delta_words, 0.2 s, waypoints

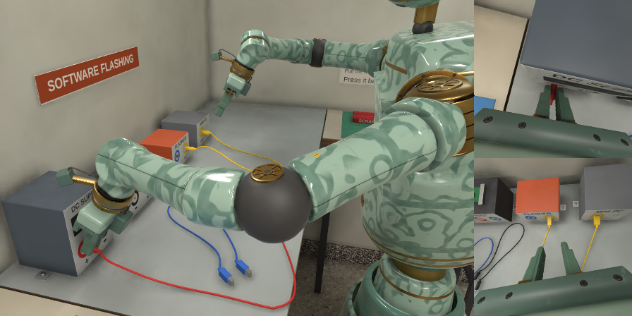R -51 342 1091, -48 88 2, 5 1 100, 30. L -279 455 593, -45 88 11, 27 1 96, 11. Base. Camera 511, 0 42 91, 100 0 0

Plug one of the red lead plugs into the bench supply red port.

R right 2 up 1 tipaway 0 L left 9 up 3 away 2 close 11 B499500501
